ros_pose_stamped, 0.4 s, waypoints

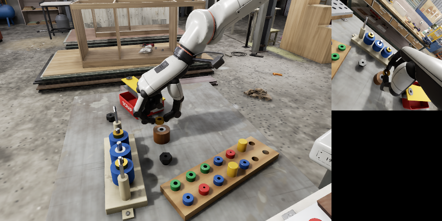R 530 -397 916, 0 -1 -100, 96 -29 0, 11, tips 24 44 154, 25 88 156, 9 64 90, -14 60 80, -31 59 72. Base. Camera 815 68 1284, -48 -71 -52, -83 56 -1
pose: {position: {x: 0.5299, y: -0.3967, z: 0.9157}, orientation: {x: 0.805, y: 0.594, z: -0.001, w: 0.004}}
gripper: {position: 0.0109}
thumb: {thumb_x: 0.0243, thumb_y: 0.0439, thumb_z: 0.1541}
index: {index_x: 0.0249, index_y: 0.0884, index_z: 0.1560}
middle: {middle_x: 0.0089, middle_y: 0.0638, middle_z: 0.0895}
ring: {ring_x: -0.0141, ring_y: 0.0600, ring_z: 0.0798}
little: {little_x: -0.0311, little_y: 0.0591, little_z: 0.0723}
base: {forward: 0.0000, left: 0.0000, turn_left: 0.000}

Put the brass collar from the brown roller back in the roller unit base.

pose: {position: {x: 0.6010, y: -0.3738, z: 0.9423}, orientation: {x: 0.812, y: 0.584, z: -0.001, w: 0.002}}
gripper: {position: 0.0000}
thumb: {thumb_x: 0.0252, thumb_y: 0.0484, thumb_z: 0.1528}
index: {index_x: 0.0255, index_y: 0.0835, index_z: 0.1540}
middle: {middle_x: 0.0089, middle_y: 0.0636, middle_z: 0.0887}
ring: {ring_x: -0.0150, ring_y: 0.0614, ring_z: 0.0792}
little: {little_x: -0.0305, little_y: 0.0591, little_z: 0.0722}
base: {forward: 0.0001, left: -0.0001, turn_left: 0.000}
